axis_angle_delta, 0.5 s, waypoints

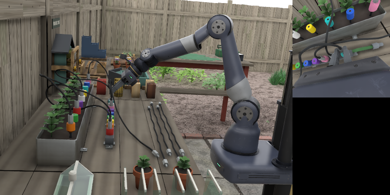R 620 -192 107, 71 1 -70, 0 -100 -1, 15. Base. Camera 626 1259 472, -11 -96 -26, -99 9 7

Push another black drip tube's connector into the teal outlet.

position: -0.4 -0.1 -1.1; rotation: 0.95 0.21 0.22 0.5; gripper: 0.0
base: 0.0 0.0 0.0
